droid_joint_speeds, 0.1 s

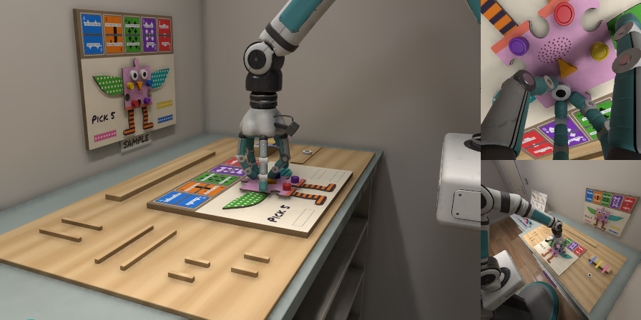R joints 2 22 116 0 41 -7, 527 -19 43, 0 0 -100, 100 8 0, 23, tips 0 -19 146, 95 -31 143, 11 16 146, -11 16 146, -89 -29 145. Torso joints 642. Base. Camera 174 867 336, 40 -88 -27, -91 -42 0

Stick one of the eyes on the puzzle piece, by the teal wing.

[0.00, 0.00, 0.00, 0.00, 0.00, 0.00, 0.84, 0.000, 0.000, 0.000, 0.000, 0.000, 0.000, 0.016, 0.011, 0.003, 0.000, 0.000, 0.000, 0.000, 0.000, 0.000, 0.000, 0.000, 0.000, 0.00]
